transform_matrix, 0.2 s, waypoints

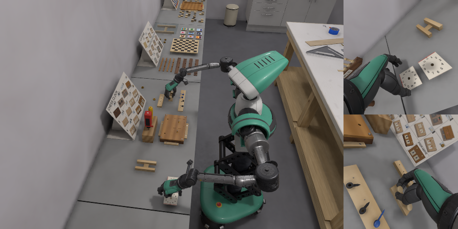R 539 -381 902, 0 -2 -100, 86 51 -1, 14, tips 15 33 124, 24 62 125, 6 63 125, -9 40 64, -21 39 57. L 424 476 944, 0 0 -100, -100 0 0, 84, tips 15 3 125, 24 -96 125, 6 -96 125, -10 -40 66, -21 -39 60. Base. Camera 334 1166 2155, 9 -73 -68, -99 -13 1
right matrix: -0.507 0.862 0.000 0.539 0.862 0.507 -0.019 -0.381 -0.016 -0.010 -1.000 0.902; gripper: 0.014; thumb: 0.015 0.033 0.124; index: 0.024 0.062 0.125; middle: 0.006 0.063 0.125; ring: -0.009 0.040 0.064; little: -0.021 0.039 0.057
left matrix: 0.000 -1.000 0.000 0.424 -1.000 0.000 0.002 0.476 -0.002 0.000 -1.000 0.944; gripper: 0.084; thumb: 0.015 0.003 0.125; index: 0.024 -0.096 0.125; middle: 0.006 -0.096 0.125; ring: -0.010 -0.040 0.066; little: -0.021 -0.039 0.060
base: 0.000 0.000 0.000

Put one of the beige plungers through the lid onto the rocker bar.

right matrix: -0.507 0.862 0.000 0.539 0.862 0.507 -0.019 -0.381 -0.016 -0.010 -1.000 0.907; gripper: 0.000; thumb: 0.016 0.046 0.119; index: 0.023 0.055 0.123; middle: 0.006 0.056 0.122; ring: -0.010 0.040 0.062; little: -0.020 0.039 0.055
left gripper: 0.083; thumb: 0.015 0.002 0.125; middle: 0.006 -0.095 0.125; ring: -0.010 -0.040 0.065
